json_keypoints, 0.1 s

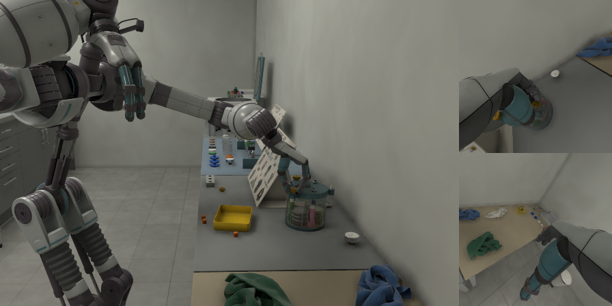R 460 -387 1298, -1 1 -100, 75 -67 -1, 119, tips 21 -14 152, 30 130 154, 6 130 155. L 763 176 966, 0 0 -100, -94 -34 0, 17, tips 28 -40 153, 34 -78 154, 8 -77 154. Base. Camera 953 -1176 1417, -29 93 -24, 95 30 1
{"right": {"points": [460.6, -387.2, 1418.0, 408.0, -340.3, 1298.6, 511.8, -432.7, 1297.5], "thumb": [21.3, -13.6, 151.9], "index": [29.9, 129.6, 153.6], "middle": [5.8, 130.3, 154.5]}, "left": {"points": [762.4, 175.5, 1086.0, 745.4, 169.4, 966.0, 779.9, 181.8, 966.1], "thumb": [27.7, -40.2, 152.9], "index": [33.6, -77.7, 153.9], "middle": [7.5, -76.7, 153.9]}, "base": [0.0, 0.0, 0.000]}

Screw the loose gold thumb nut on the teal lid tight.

{"right": {"points": [460.6, -387.0, 1418.1, 408.0, -340.1, 1298.7, 511.8, -432.6, 1297.6], "thumb": [21.2, -13.5, 151.9], "index": [30.0, 129.5, 153.6], "middle": [5.7, 130.2, 154.5]}, "left": {"points": [762.5, 175.6, 1086.0, 744.5, 169.2, 966.0, 780.8, 182.1, 966.0], "thumb": [27.0, -39.4, 152.8], "index": [33.8, -79.5, 153.9], "middle": [7.6, -78.8, 153.9]}}
